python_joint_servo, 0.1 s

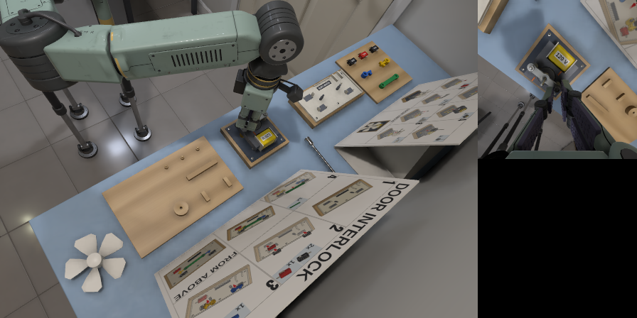R joints 3 107 -84 75 -75 100 21, 701 346 95, 0 0 -100, 80 -60 0, 12. Torso joints 591. Camera 979 96 642, -32 31 -90, 42 89 16
arm.servo_j([0.053, 1.866, -1.462, 1.304, -1.310, 1.752, 0.360])
arm.gripper.move(0.012)
torso.move(0.591)

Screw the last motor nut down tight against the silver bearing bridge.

arm.servo_j([0.054, 1.835, -1.420, 1.311, -1.350, 1.782, -0.127])
